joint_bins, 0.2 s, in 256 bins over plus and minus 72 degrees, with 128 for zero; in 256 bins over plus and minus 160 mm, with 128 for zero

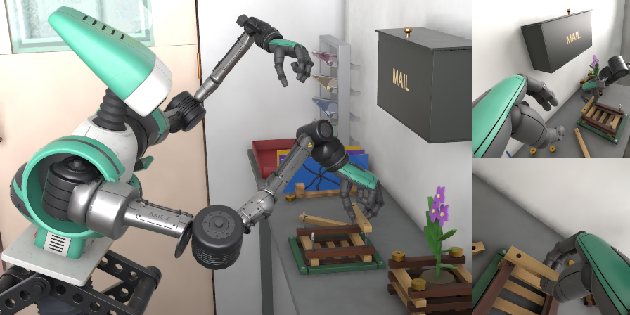R joints 91 11 -55 81 37 -90 44, 670 22 96, -2 2 -100, 99 14 -1, 15, tips 16 33 124, 24 62 125, 7 62 124, -10 43 56, -22 42 51. L joints 83 74 -16 95 117 -80 7, 522 315 352, 8 -57 -82, -86 37 -35, 32, tips 15 -23 125, 24 -70 126, 6 -70 126, -10 -40 66, -21 -39 60. Torso joints 92. Base. Camera 552 -1305 641, -11 95 -29, 99 10 -4

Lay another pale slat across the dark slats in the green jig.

127 128 128 128 128 129 128 1 128 128 128 128 128 128 128 128 128 128 128 128 128 128 128 128 128 128 128 128 128 128 84 128 128 128 128 128 128 128 128 128 128 128 128 128 128 128 128 128 128 128
